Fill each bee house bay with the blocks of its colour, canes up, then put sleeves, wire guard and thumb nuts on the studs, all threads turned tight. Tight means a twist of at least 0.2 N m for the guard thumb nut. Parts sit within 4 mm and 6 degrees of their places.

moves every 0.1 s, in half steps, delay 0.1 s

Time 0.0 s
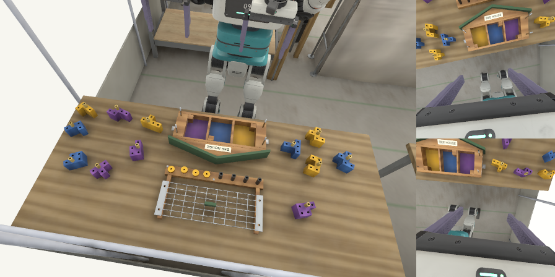C560 R470634442500600500402500520128e444582511 L553633416500600500402500520128e619580450

hold
B505500496
B517500487
B532499475
B545499465
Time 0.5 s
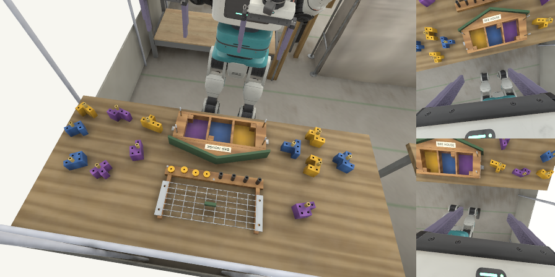C560 R466633439500600499403500524128e442582508 L548633410500600500403500524128e614580441

B553498459
R498502500 B555498457
L498500502 B550498461
B539499469
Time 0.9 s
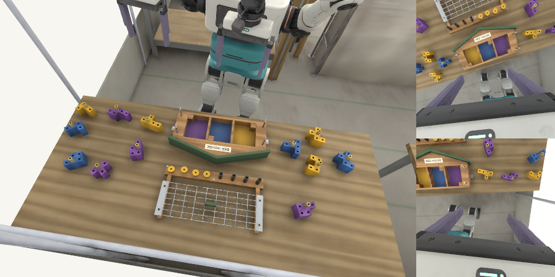C560 R451634429500600500406500535128e436582502 L529633392500600500406500535128e602580419

B525499480
R503496505 B510500493
R504496503 L504498503 B507500509
B515500527
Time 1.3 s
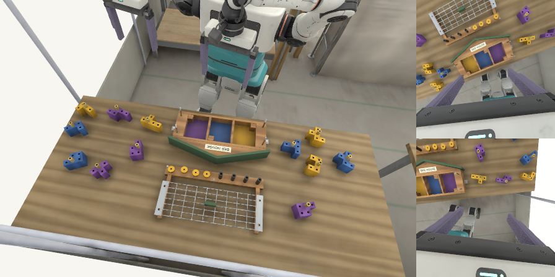C560 R444634425501600500408501539128e432582498 L520633384500600500408500539128e591580404

L503502494 B529501543
B539502556
R501502494 B545503563
B547503566
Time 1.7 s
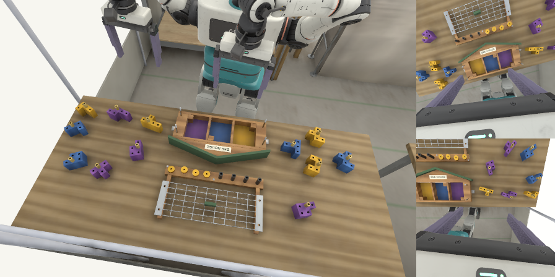C560 R451634394500600500403500524128e428582464 L534633366500600500403500523128e601580398

R502500498 L502498500 B546502564
B540502557
R500500502 B531501545
B520501530
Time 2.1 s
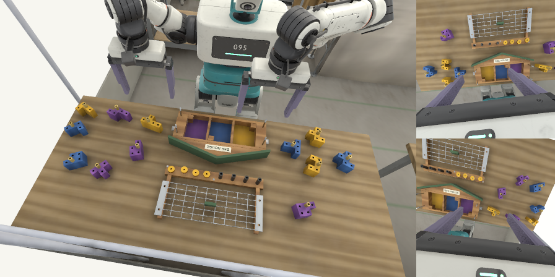C560 R465634362500600501400500506128e429582427 L550633348500600500400500506128e611580392

L499498506 B509500514
R495498505 L495498505
hold
hold
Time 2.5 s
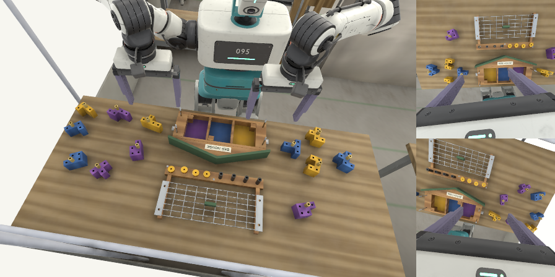C560 R466634359500600500400500504128e429582422 L552633347500600500400500504128e612580391

hold
hold
hold
R500500500 L500500500
hold
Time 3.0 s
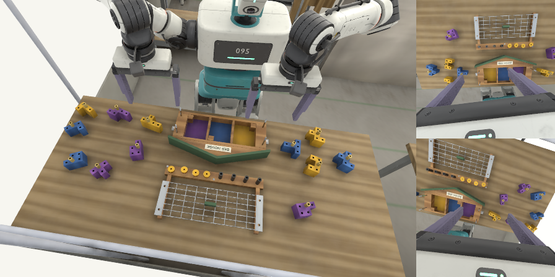C560 R466634359500600500400500504128e429582422 L552633347500600500400500504128e612580391

hold
R489500506500508500500 L511506506500492500500
R473500514500520500500 L528514513500484500500
R451500527500540500500 L553532521500470500500
R431500539500558500500 L576550531500454500500e581502535
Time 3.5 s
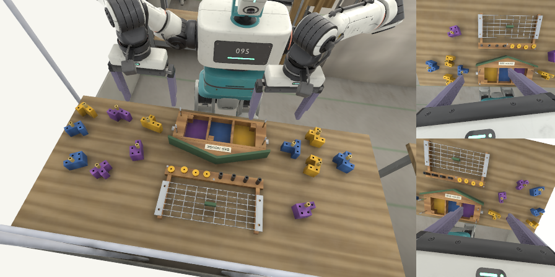C560 R460634362500600500402500520128e426583427 L559637350500600500400500491128e619580393

R411502548500572500500 L597568540500442500500e600512545
R398510556500580500460 L610580546500434500460e617534543
R393528558502584502460e459538576 L616588549502432500460e624562536
R394546556502586502460e473530581 L616588549502432500460e620580538
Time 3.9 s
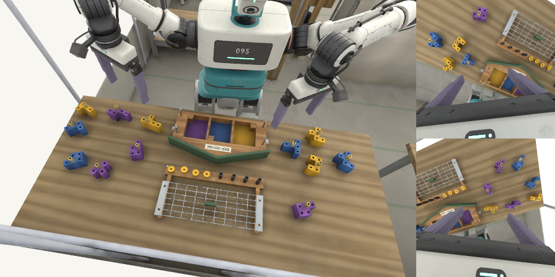C560 R442636372501600499424501565128e418589438 L579651358500600499412500452128e636583401

R398560554502582502460e475536577 L610586544502434500460e606584546
R402570553502578502460e471554568 L604580543500438498460e593592550
R402578553502576502470e472564562 L602578543500440498468e584604556
R402580553502576502500e484554562 L605580541502438498500e576618567
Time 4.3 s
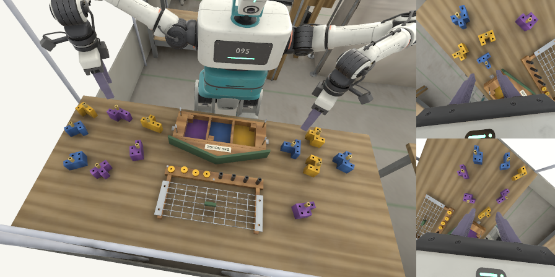C560 R421649383501600499475501597051e411599454 L602669368499600499445499417052e661602411

R400582555502580502500e502528565 L605582541502438498500
R394586556502584502500e514506561 L603586541502440498500
R389588559502586502500e518494550 L588584534501450496500
R389590561502586502500 L563576526501464496500
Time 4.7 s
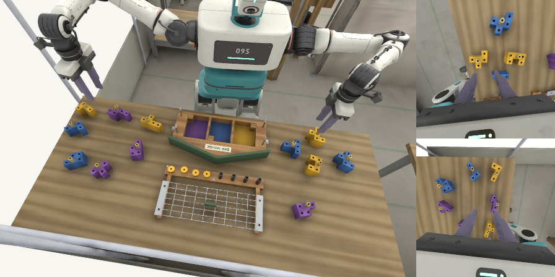C560 R399668395501600500535500594050e410607468 L623688377498600499487499401050e675629429

R391590557502584502500 L538558514503478496500e504540539
R398590552502578502500 L519536505e501510516
R416584545499564504500 L508520501e504498503
R440576533499546504500
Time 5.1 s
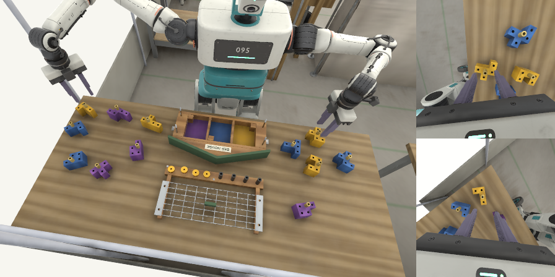C560 R376690407501600500584499553050e411607472 L630699379500600500501500400050e676641438

R462556520499528504500
R482536509 L500498498
R495518503502502502500
R500506500
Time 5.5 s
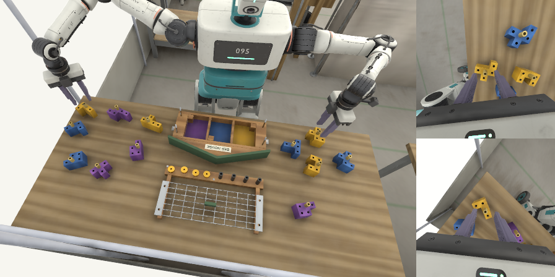C560 R371699410500600500591500542050e410609470 L630699379500600500500500400050e676641438

hold
R498500500
hold
R500504500500500500480 L500504500500500500480
R500514500 L502512502
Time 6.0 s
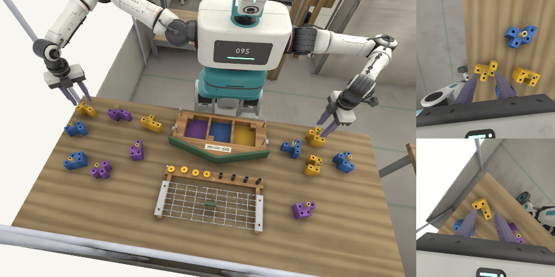C560 R371699410500600500591500542050e410609470 L630699379500600500500500400050e676641438

R500524500 L502522502
R498530500 L500530500
R498528500 L500530500
R500524500 L500524500
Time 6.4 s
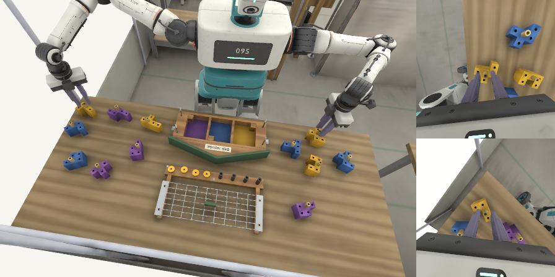C560 R371704410500600500591500542030e409611469 L631704380500600501500501400030e676641439

R502516502 L500514500498500500500
R500506500 L500506500
hold
hold
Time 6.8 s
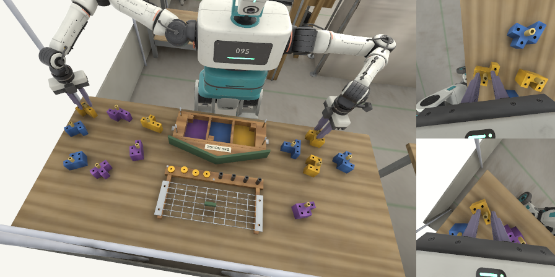C560 R371707410500600500591500542030e408611469 L631707380500600500500500400030e676642439

R500500500498500500470 L500500500500500500470
hold
hold
hold
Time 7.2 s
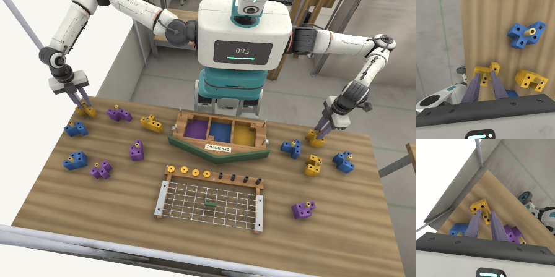C560 R371707410500600499591500542013e408611469 L631707380500600500500500400030e676642439

hold
hold
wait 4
Re497510504
Re496522512
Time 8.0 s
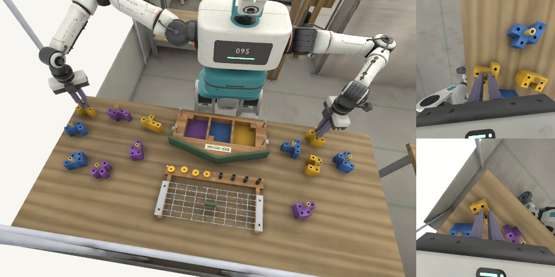C560 R371707410500600499591500542013e408611469 L631707380500600500500500400013e676642439

Re495530515
Re495532515
Re494534511
Re496530512
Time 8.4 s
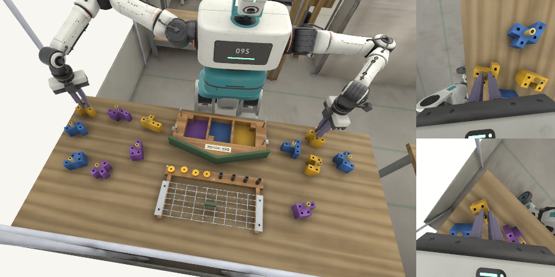C560 R371707410500600499591500542013e407619473 L631707380500600500500500400013e676642439

Re496530510
Re497528508
R500492500
R502480498
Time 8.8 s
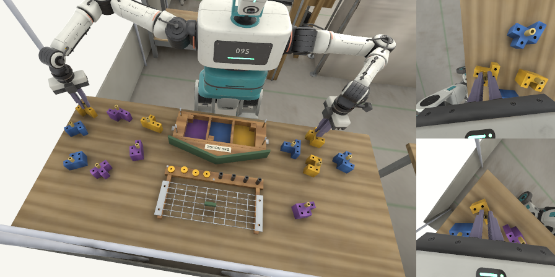C560 R371707410500600500591500542013e407624474 L631707380500600500500500400013e676642439

R516460486500498500500
R535444471500496500500
R561434449502496500500e492508485
R586432429502494498500
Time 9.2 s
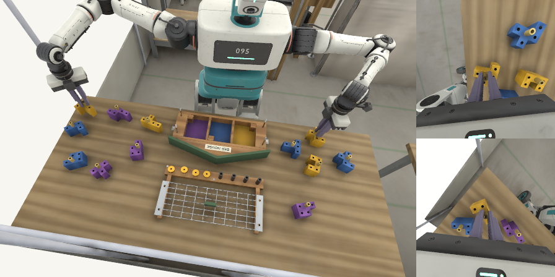C560 R376697406499600500590501544013e407624473 L631707380500600500500500400013e676642439

R605438416500492498500
R616448411500490498500
R617466414500490500500
R617484416500492498500
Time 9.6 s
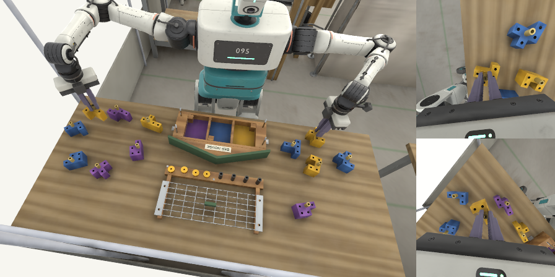C560 R399684387499600500587500550013e402629459 L631707380500600500500500400013e676642439

R618496422498492498500
R621500428498490498500
R619500438498490500500
R620500446500492500500e518540389
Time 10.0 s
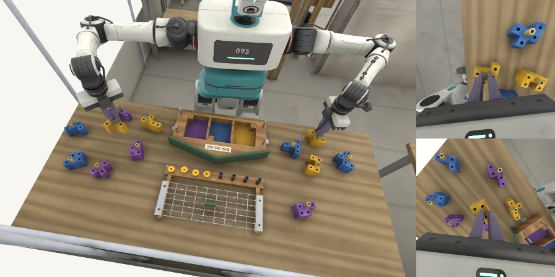C560 R425683371500600500583500555013e401640435 L631707380500600500500500400013e676642439

R621500455500492500500e525530397
R621500463500490498500e529512405
R622500475500490498500e532490416
R622500483498490498500e532472426
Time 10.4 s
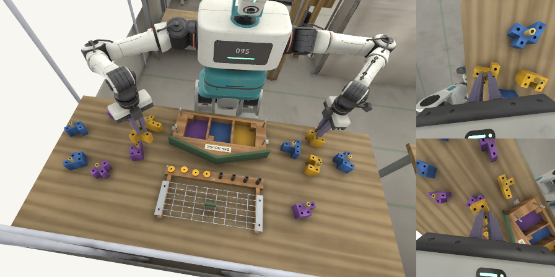C560 R448683363500600500580500560013e406644418 L631707380500600500500500400013e676642439

R622500495498492498500e536462429
R621500505500492498500e544458430 Le502500500
R621500514500490498500e552470429
R622500524500490498500e562482427
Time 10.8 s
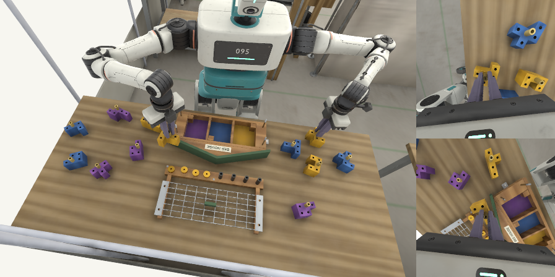C560 R475683361499600500576501565013e415636401 L631707380500600500500500400013e676642439

R624500534500492498500e570472430
R625500540500492498500e578466434
R624500546500490498500e589474435
R623500554500490498500
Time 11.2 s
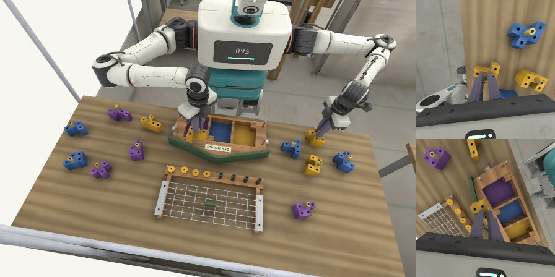C560 R505683369499600500570501571013e436629382 L631707379500600500500500400013e676641439

R624500561500492498500
R624500563500492498500
R617508564500492498500
R606518560500492498500
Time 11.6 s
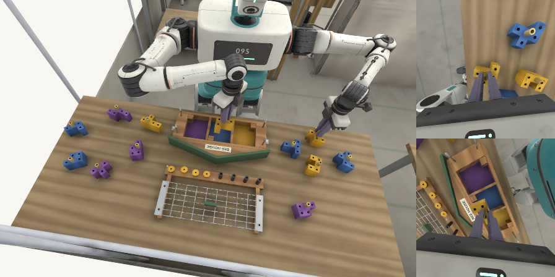C560 R532684382499600500566501576013e462626371 L631707380500600500500500400013e676641439

R580532545500494498500
R554544531500496498500
R528540515
R510528504500498498500
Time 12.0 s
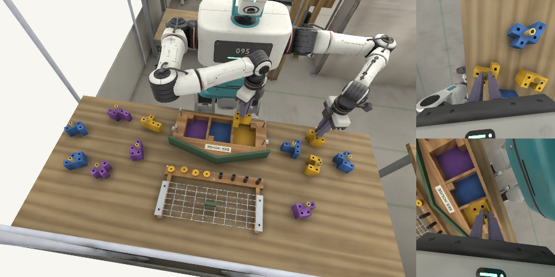C560 R548692391499600500563501578013e477628369 L631707380500600500500500400013e676641439

R502514500
hold
hold
R500502498
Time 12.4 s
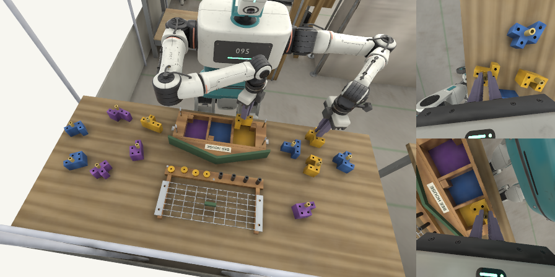C560 R548694392500600500562500578013e476630369 L631707379500600500500500400013e676641439

R500506498
R500510498
R500512500
R500508500
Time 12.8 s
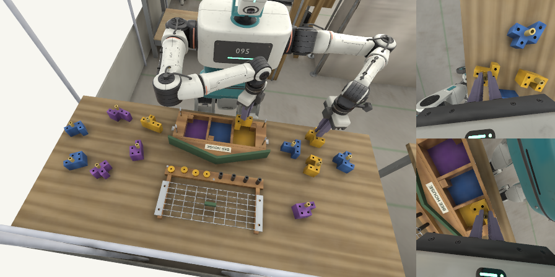C560 R548696391500600500562500578013e476631369 L631707380500600500500500400013e676641439

hold
hold
R500510500
R500522500
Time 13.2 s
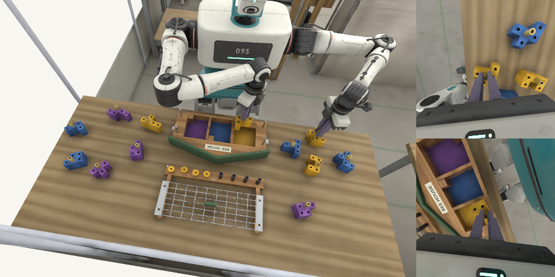C560 R548697391500600500562500578013e476631369 L631707380500600500500500400013e676641439

R500526500
R500524500
R498520502
R500514502
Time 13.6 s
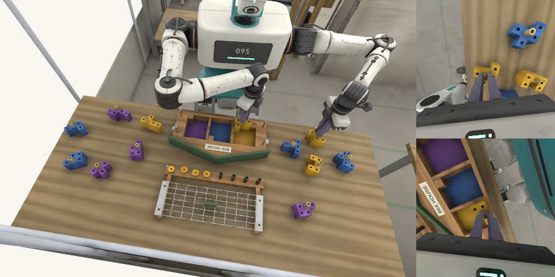C560 R548703392500600500562500579013e476634369 L631707380500600500500500400013e676641439

R500510502
R500508502
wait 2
R500504500500500500510
R500504500500500500508
hold
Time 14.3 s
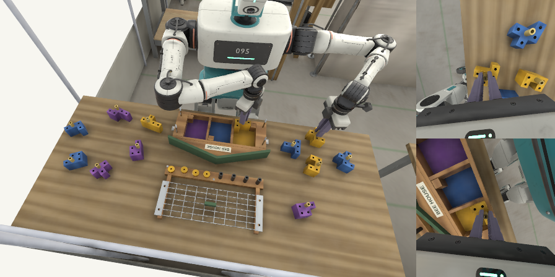C560 R548704392500600500562500579013e476635369 L631707380500600500500500400013e676641439

hold
hold
hold
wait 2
R500484500 L498486500
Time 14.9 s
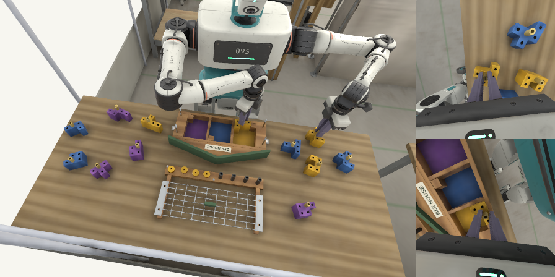C560 R548704392500600500562500579021e476635369 L631707380500600500500500400013e676641439

R498466500 L494468499500502500500
R490442496500498500500 L477442494500512500500
R481426491500494500529 L457420491500520500500
R457438481500484500500 L430404485500532500500
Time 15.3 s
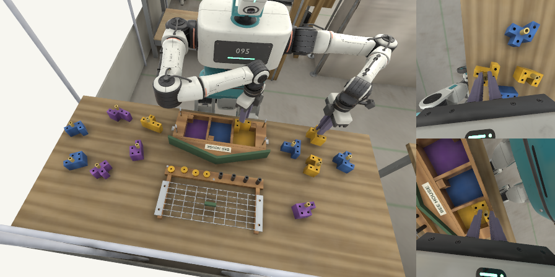C560 R547695391500600500561500579021e474629369 L627698379500600500494500400013e676637434

R430462470502474500500 L406402481502544500500
R403484462502466500500 L390414480502550500500
R385496457500460500500 L382432481500554500500e445406400
R379500460500458500500 L381460487500556502500e436418409
